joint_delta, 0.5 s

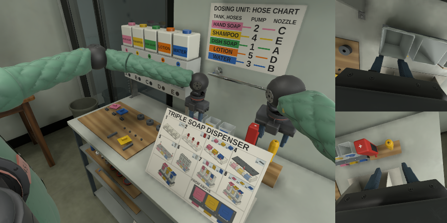R joints 92 65 -88 114 -102 80 -131, 766 -371 259, 33 1 -94, 1 -100 -1, 57. L joints 91 23 -100 87 90 -80 64, 844 -11 127, 1 0 -100, 0 -100 0, 39. Torso joints 612. Base. Camera 163 -458 669, 62 58 -52, 68 -73 0

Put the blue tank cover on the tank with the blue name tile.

R500500500501500500500500 L508506507516504490509511 B500500500
